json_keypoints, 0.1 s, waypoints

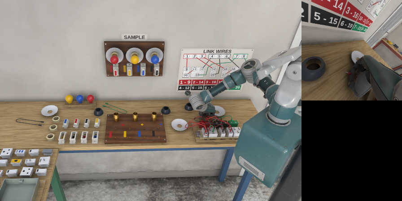R 520 -269 848, 8 -11 -99, -12 -99 10, 0, tips 17 38 105, 19 53 106, 6 44 72, -10 40 64, -21 39 57. Base. Camera -173 772 1916, 59 -51 -63, -63 -77 3
{"arm": {"points": [510.6, -256.4, 967.2, 520.9, -259.4, 847.3, 518.5, -279.1, 849.2], "thumb": [17.4, 38.2, 104.7], "index": [19.3, 52.7, 105.7], "middle": [6.4, 43.6, 71.6], "ring": [-10.0, 40.0, 63.8], "little": [-21.2, 39.3, 57.5]}, "base": [0.0, 0.0, 0.000]}

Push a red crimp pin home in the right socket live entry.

{"arm": {"points": [512.1, -256.0, 974.8, 521.1, -258.8, 854.7, 518.6, -279.4, 856.8], "thumb": [22.1, 64.3, 86.1], "index": [25.5, 29.2, 87.4], "middle": [6.5, 43.7, 66.9], "ring": [-9.9, 39.9, 59.1], "little": [-20.6, 40.0, 54.7]}, "base": [0.3, 0.6, 0.001]}
